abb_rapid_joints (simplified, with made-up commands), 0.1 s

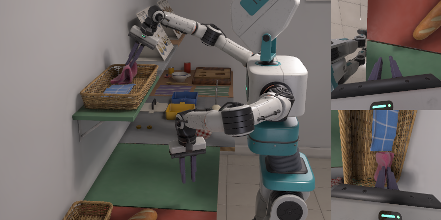R joints 119 22 -92 57 -90 87 -55, 668 -186 461, 50 0 -86, 86 1 50, 8. L joints 108 65 -122 124 94 -65 -16, 362 238 120, 0 -17 -98, 95 32 -6, 26. Torso joints 402. Base. Camera 223 1676 892, 14 -93 -33, -99 -14 -2
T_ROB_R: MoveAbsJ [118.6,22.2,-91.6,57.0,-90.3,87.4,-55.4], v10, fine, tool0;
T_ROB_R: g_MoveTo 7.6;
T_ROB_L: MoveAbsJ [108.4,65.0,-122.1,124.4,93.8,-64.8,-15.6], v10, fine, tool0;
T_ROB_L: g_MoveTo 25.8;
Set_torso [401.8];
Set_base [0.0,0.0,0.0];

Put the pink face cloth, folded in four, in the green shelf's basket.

T_ROB_R: MoveAbsJ [117.5,25.7,-92.4,64.8,-88.2,89.4,-51.4], v400, fine, tool0;
T_ROB_R: g_MoveTo 5.2;
T_ROB_L: MoveAbsJ [108.5,64.9,-122.1,124.5,93.8,-64.9,-15.5], v10, fine, tool0;
Set_base [-0.1,0.0,0.0];
